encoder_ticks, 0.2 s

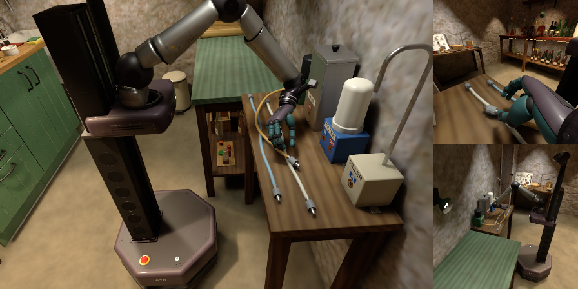R joints -6 62 -1 78 133 -86 13, 535 -139 866, 16 -64 -75, -87 -45 20, 30, tips 15 24 124, 23 69 125, 6 70 125, -10 41 66, -21 39 60. Torso joints 680. Base. Camera 333 -790 1402, -3 78 -62, 100 -2 -7
1978,2755,2040,2934,3559,1071,2192,30,15,24,124,23,69,125,6,70,125,-10,41,66,-21,39,60,680,0,0,2048

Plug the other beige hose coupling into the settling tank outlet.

1980,2761,2039,2925,3557,1072,2188,31,16,23,125,24,69,125,6,70,125,-10,41,65,-21,39,59,680,0,0,2048
